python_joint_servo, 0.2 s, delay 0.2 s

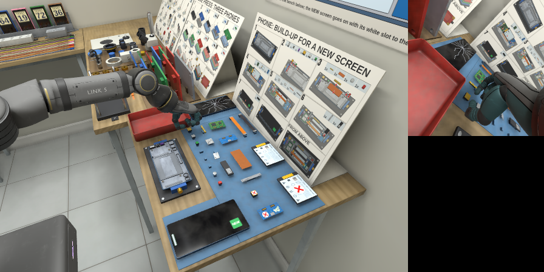R joints 100 -73 108 72 52 45 26, 530 348 25, -1 -1 -100, 100 -9 -1, 7, tips 15 25 90, 15 54 92, 5 36 63. Torso joints 477. Base. Camera 366 -216 508, 26 70 -66, 92 -39 -5
arm.servo_j([1.738, -1.272, 1.889, 1.257, 0.902, 0.790, 0.461])
arm.gripper.move(0.007)
arm.move_thumb(0.015, 0.025, 0.090)
arm.move_index(0.015, 0.054, 0.092)
arm.move_middle(0.005, 0.036, 0.063)
torso.move(0.477)
base.move(0.000, 0.000, 0.000)

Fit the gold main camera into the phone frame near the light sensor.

arm.servo_j([1.752, -1.272, 1.905, 1.240, 0.890, 0.778, 0.474])
arm.move_index(0.015, 0.053, 0.092)
arm.move_middle(0.005, 0.037, 0.063)
